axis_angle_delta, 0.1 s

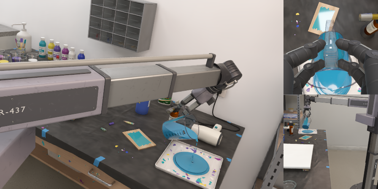R 582 667 233, -47 29 -84, 52 85 0, 13, tips 18 -14 145, 18 15 146, -18 18 146, -18 -17 146. Camera 416 -352 691, -2 92 -39, 98 9 16

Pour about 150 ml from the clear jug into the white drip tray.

position: 0.0 -0.1 0.1; rotation: 0.26 0.97 0.00 0.5; gripper: 0.0; thumb: 0.0 2.5 -1.3; index: 0.0 -3.9 -2.3; middle: 0.0 -4.2 -2.8; ring: 0.0 4.3 -2.9
